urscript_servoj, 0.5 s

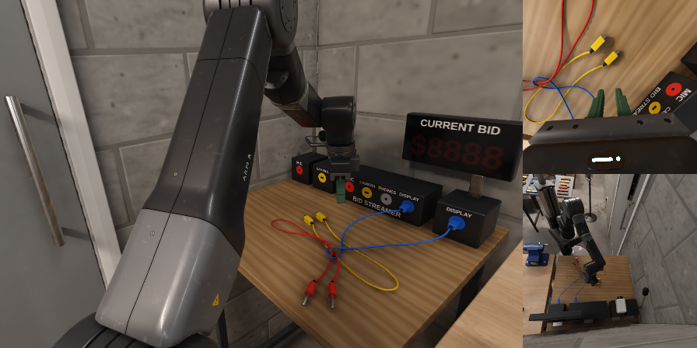R joints 10 48 65 -2 62 83, 662 -182 85, 9 -5 -99, 100 -3 9, 20. Torso joints 464. Base. Camera -74 -157 420, 91 23 -35, 23 -97 -5
servoj([0.1766, 0.8371, 1.1267, -0.0410, 1.0757, 1.4412])
rq_move(209)
set_torso([0.464])
set_base([0.000, 0.000, 0.0000])

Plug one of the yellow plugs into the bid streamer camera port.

servoj([0.1067, 0.8958, 1.0458, -0.0060, 1.1854, 2.3319])
set_base([0.000, 0.000, -0.0002])
